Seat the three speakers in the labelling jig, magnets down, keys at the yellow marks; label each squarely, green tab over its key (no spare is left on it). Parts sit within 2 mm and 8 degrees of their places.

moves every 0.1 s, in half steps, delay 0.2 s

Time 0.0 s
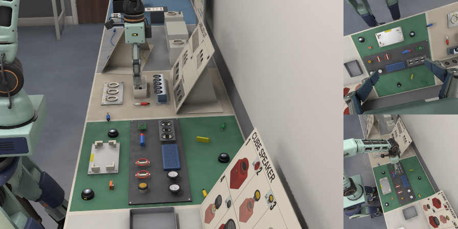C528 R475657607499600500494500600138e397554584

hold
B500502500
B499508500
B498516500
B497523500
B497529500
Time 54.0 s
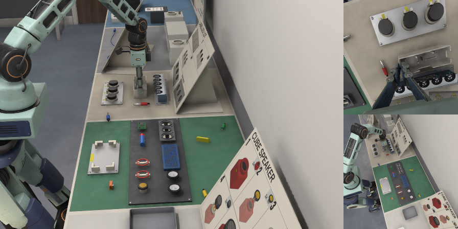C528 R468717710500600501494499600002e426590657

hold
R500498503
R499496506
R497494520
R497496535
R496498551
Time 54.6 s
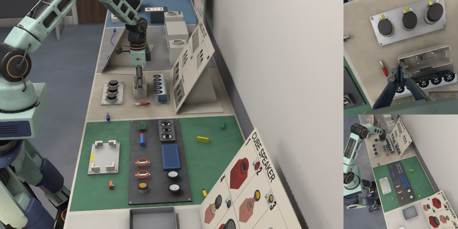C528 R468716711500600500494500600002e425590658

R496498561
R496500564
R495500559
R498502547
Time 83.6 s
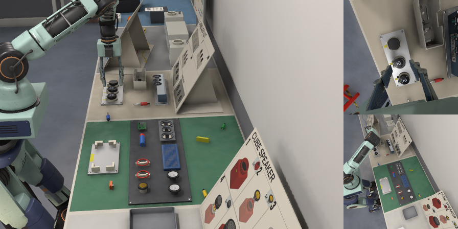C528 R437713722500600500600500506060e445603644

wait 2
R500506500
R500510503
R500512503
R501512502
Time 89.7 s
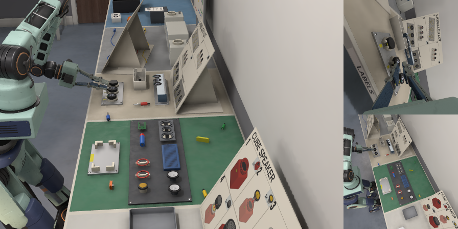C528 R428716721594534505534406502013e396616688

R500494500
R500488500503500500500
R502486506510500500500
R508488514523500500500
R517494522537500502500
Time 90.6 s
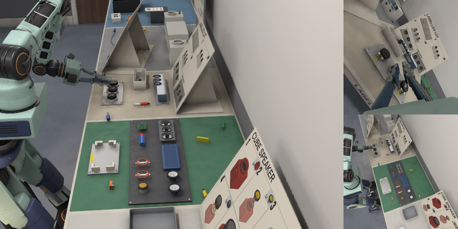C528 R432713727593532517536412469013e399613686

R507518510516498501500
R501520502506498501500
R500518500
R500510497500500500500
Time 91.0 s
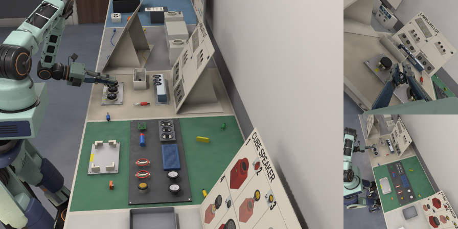C528 R434716730593530523537419455013e400617687

R501504494
R500500493
hold
R500500497
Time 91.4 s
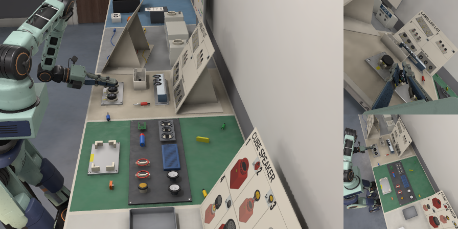C528 R434717729593530523537419455013e400618687

hold
hold
R501500502
R501500504
R500494507
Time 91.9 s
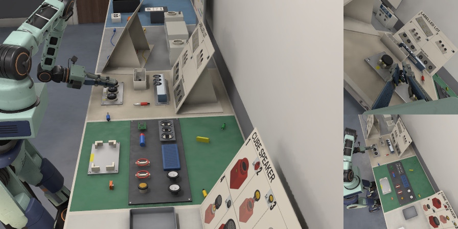C528 R434717729593530523537419455013e400618687

R498488507
R497480502497500500500
R495478496490500500500
R487486487473500498500e499484496
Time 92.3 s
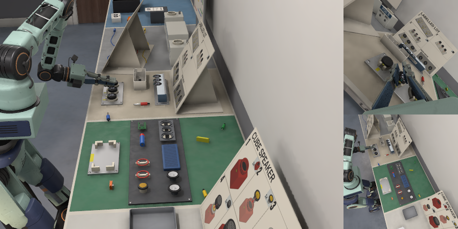C528 R434716730593530523537418456013e400616687

R481496475458500497500
R479500469449500496500
R477502470449500496500
R481506475458500497500
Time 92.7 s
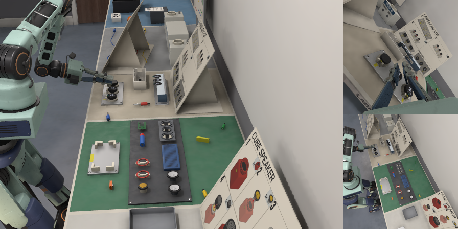C528 R431713726593533516536410476013e398613687

R487512483470500497500
R496514491486500498500
R500514497
hold
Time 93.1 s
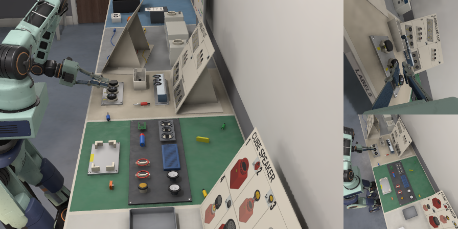C528 R428715721594534507534406502013e395615688

hold
hold
hold
hold
R500494500
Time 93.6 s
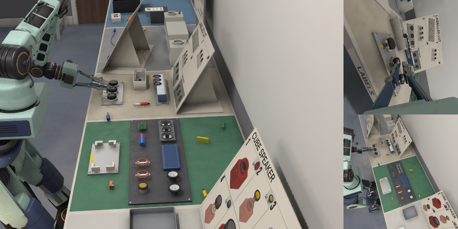C528 R428716721594534507534406502013e395616688

R500488500503502500500
R504486505516504501500e509494496
R510488510532508499500e512498496
R515492513547510499500e507504500
R518496517559512498500e504510502
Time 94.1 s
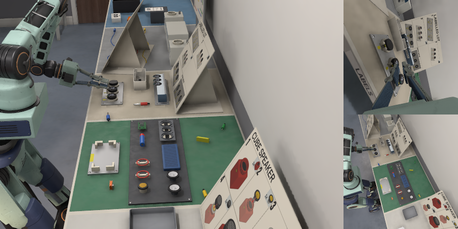C528 R428714722594533507534406494013e397614687

R518498517560512497500e505516504
R518498517559512498500e505518504
R518498517560512497500e510518503
R518500517557512499500
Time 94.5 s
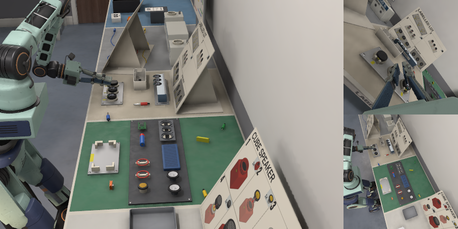C528 R432713725595528512530417453013e398617688

R514506512544508499500
R508512507526504498500
R502520503512502499500
R500520500
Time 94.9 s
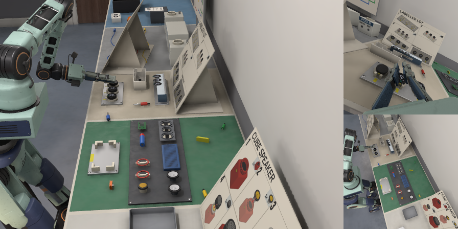C528 R436713728597522514524440424013e399622689

R500514497
R499506496
R498500494
R498500494
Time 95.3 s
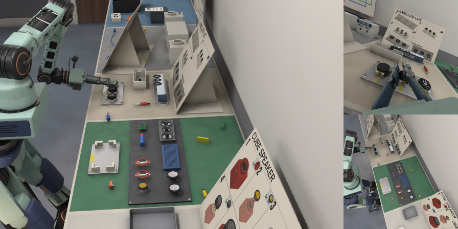C528 R436717728597521513524442422013e398624690

R499500496
R500500497
R500500497
R500500497
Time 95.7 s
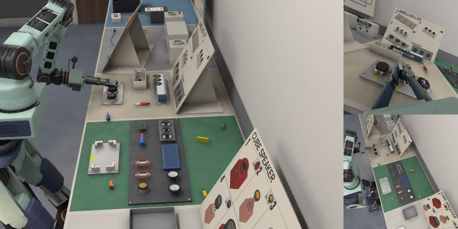C528 R435717727597521514524442422013e398624689

hold
hold
R501500502
R501498504
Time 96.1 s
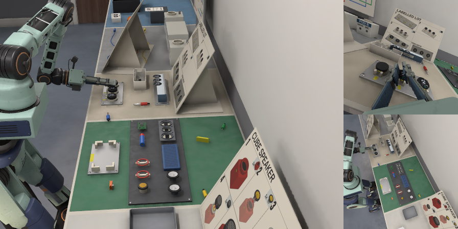C528 R435717727597521514524442422013e398624689

R500494507
R500488507
R499482506497500500500
R498480501491498502500
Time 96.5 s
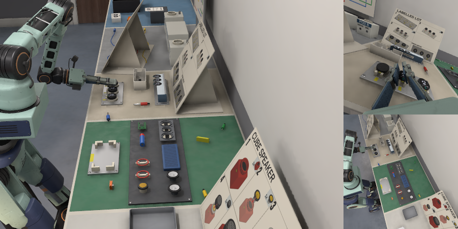C528 R436715728597521514524442422013e398623689

R492486493476494501500
R487494487458490502500e501480494
R485500487447490500500e499484496
R485502487446490501500e495484496
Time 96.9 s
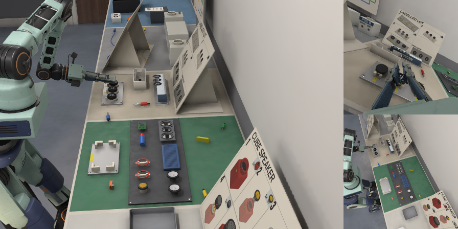C528 R434712727596525514527429435013e398618688

R483502485444488503500e495484496
R482502483444488503500
R485502484444490503500
R485502487448490502500
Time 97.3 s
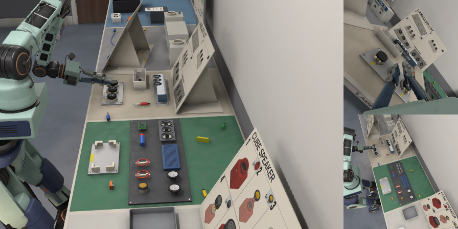C528 R431713723595531510532410472013e397615687

R487504490461492502500
R492506493476496501500
R498504497
R502502499497500500500
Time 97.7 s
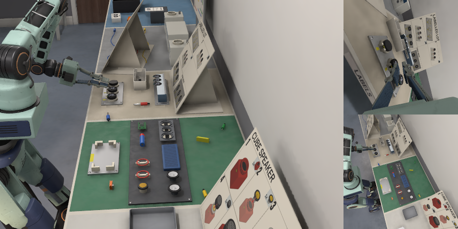C528 R428714721594534506534406501013e395614687

hold
R500500500
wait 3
R507500502
R516500505
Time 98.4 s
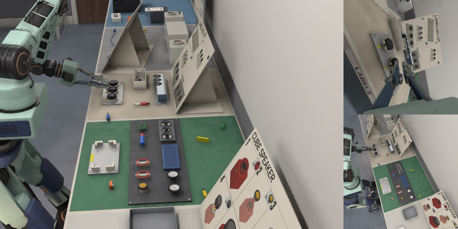C528 R428714721594534506534406502013e395614687

R523500507
R526502511
R519504508e512506499
R510508503e510508500
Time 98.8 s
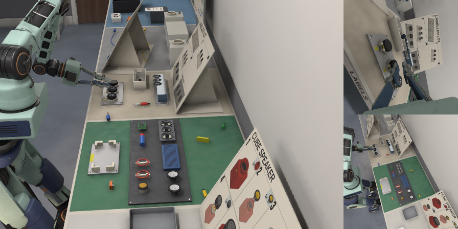C528 R432714722594534506534406502013e397614687

R504508499e506508501
R502508496
R500506497
R500506497
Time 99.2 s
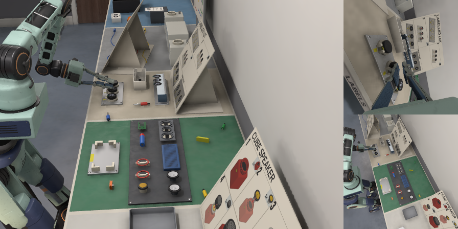C528 R434716723594534506534406502013e399615687

hold
hold
hold
R500498500
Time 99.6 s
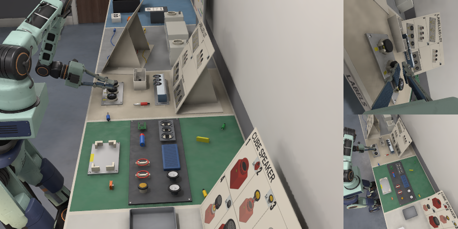C528 R434716722594534506534406502012e399616687

R501494502
R504488502
R511484501
R534484502
R561490504
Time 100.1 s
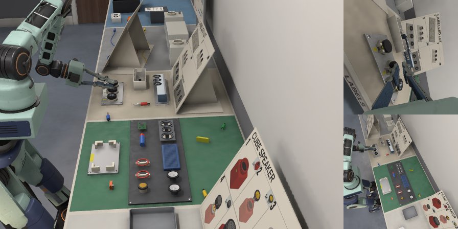C528 R434714723594534506534406502013e399614686

R585496506
R599502505e548498481
R602506505e551504481
R602506505e547506482
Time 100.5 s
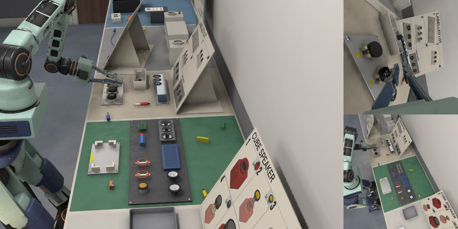C528 R449713723594534505534406502013e407612683

R589508505e536508485
R576512505e531514489
R558512503
R544510502
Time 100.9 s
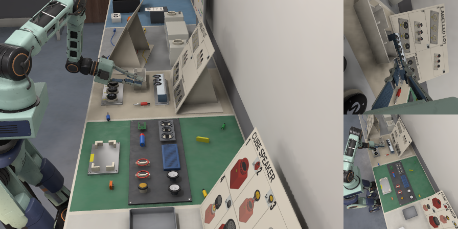C528 R469715724594534505534406502013e415614680

R524506502
R514504502
R506500501
hold
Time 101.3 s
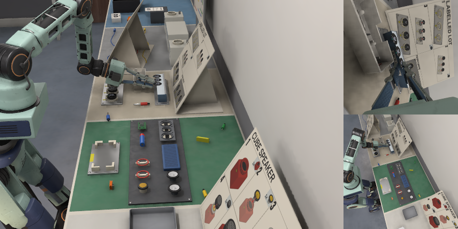C528 R477716725594534506534406502013e418615679

hold
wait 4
R498502501
hold
R498500501
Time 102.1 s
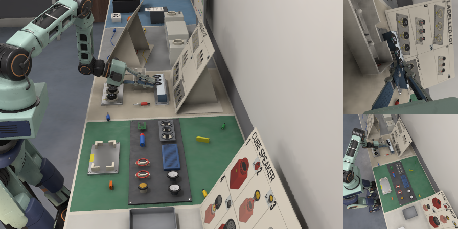C528 R478716725594534506534406502013e418615679

hold
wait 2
R500500500500500500487
hold
hold
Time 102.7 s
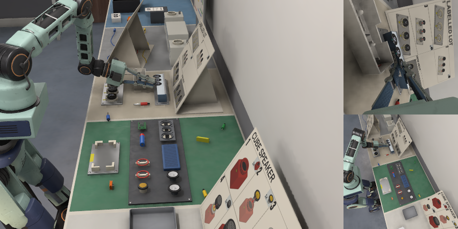C528 R478717725594534506534406502013e417615679

hold
hold
hold
R500500500
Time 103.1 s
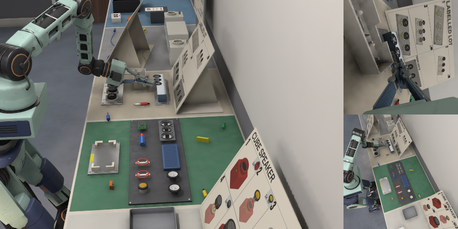C528 R478716725594534506534406502000e417615679

R500494500
R500486500
R500478500
R491474502
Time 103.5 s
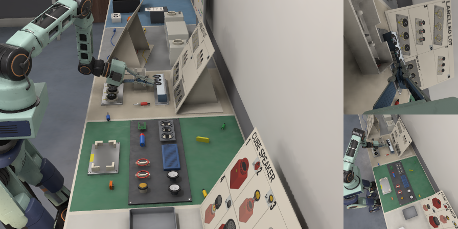C528 R478715725594534506534406502000e417614679

R478474507500500497500
R453484514500500493500
R429494522500500490500e463522528
R411504525501500489500e456532534
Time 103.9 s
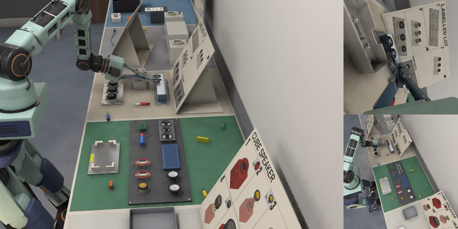C528 R474710726594533506533406502000e414611679

R408508525501500489500e447536536
R403508528500500487500e440542536
R401508528500500487500
R404510526501502489500
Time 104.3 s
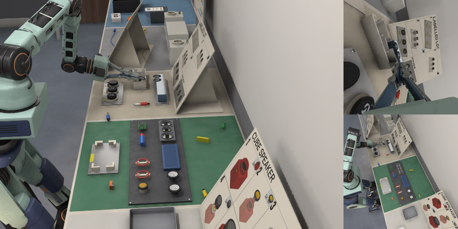C528 R455711731596526507526403502000e403618687

R405510527501500489500
R413510524500500490500
R431514518500500493500
R451518512501500494500
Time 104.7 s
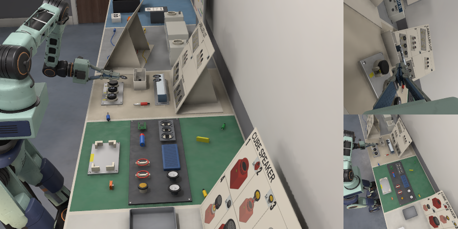C528 R435713737598517506517401501000e388628692

R471522505e462524506
R486520501
R493514500
R497508500
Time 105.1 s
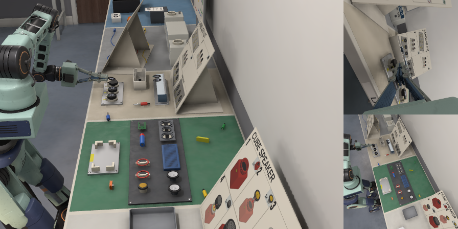C528 R425717739599513506513401501000e380634694

hold
hold
hold
hold
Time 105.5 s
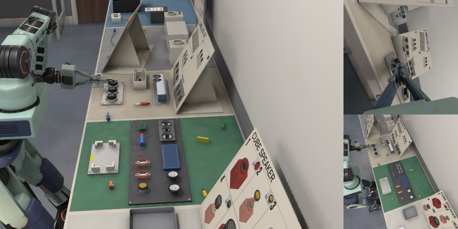C528 R424718739599514506514401501000e380635694

hold
R500500500500500500510
R500500500500500500507
hold
hold
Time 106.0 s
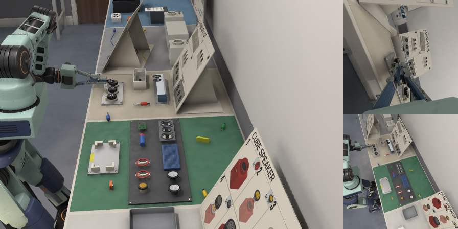C528 R424718739599514506514401501013e380635694

R500502500
R500506500
R501508502
R500508500
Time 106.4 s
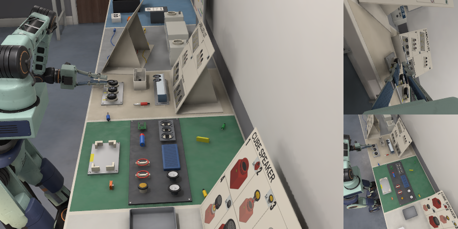C528 R425719739599514506514401501013e380635694

R498506501
R497504500
R496502498
R493500498
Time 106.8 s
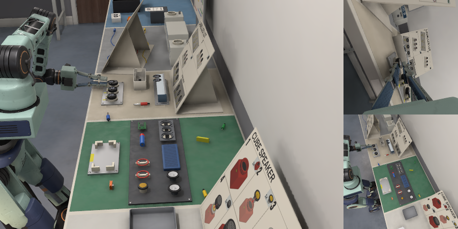C528 R424720740599514506514401501013e380637694

R490496497
R494492495
R498490494
R502488496
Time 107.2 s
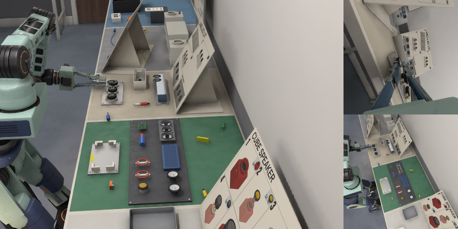C528 R423719739599514506514401501013e379636694

R503488498
hold
hold
hold
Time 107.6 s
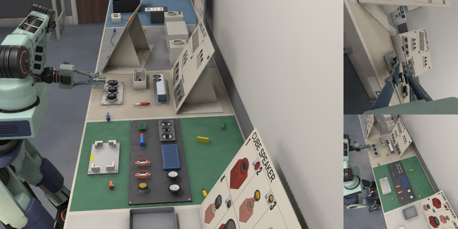C528 R423717738599514506514401501013e379633694

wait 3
R503500500
R506500501
R506500501
R506500501
R506500501
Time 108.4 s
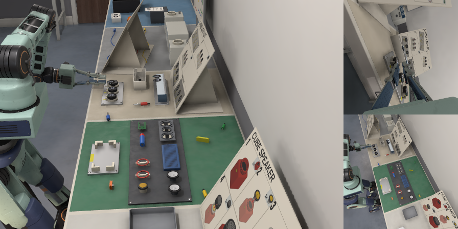C528 R424717738599514506514401501013e380633694

R506500501500502503500
R506498501500502507500
R506496501499500511500
R507496500498498514500
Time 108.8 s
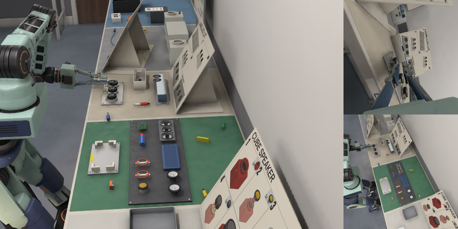C528 R425717738599515505515401501013e381632694

R507498500499500516500
R508498501499500518500
R508498501499500518500
R506498501501500514500
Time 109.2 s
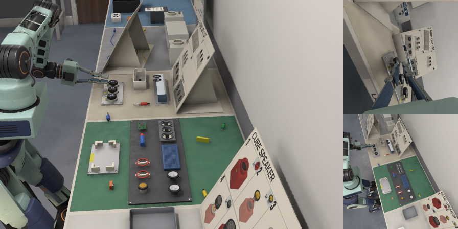C528 R426717738596526505526403502013e386625692

hold
R500500500500500503500
hold
hold
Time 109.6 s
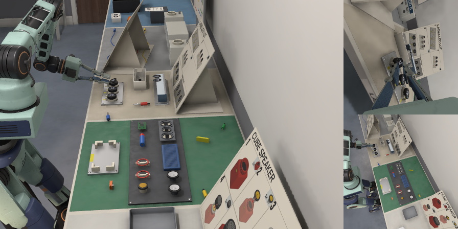C528 R427717738594534506534406502013e389621691

hold
hold
hold
hold
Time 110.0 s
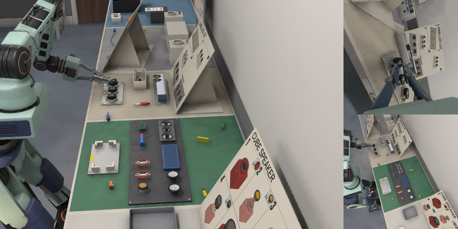C528 R427716738594534506534406502013e389621691

hold
hold
hold
hold
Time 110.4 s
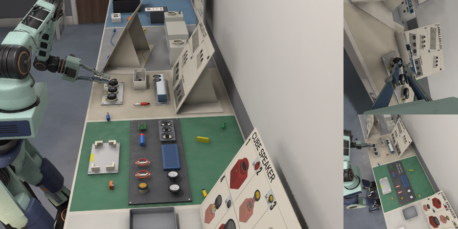C528 R427716738594534506534406502013e389621691

hold
hold
R500498500
R500496500
R500496500
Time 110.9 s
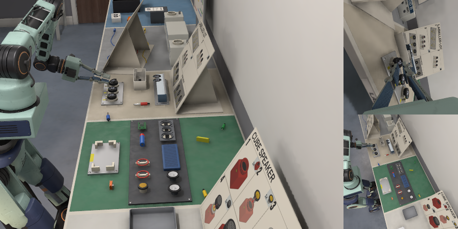C528 R427716738594534506534406502013e389621691

R500494500
R497492500
R497492500
R500494500
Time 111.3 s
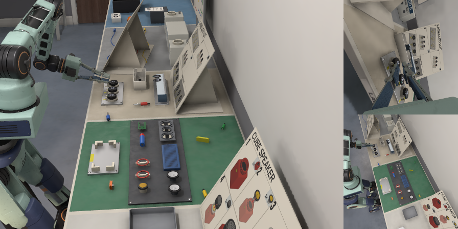C528 R427715738594534506534406502013e389620691

R500496500
R500498500
hold
hold
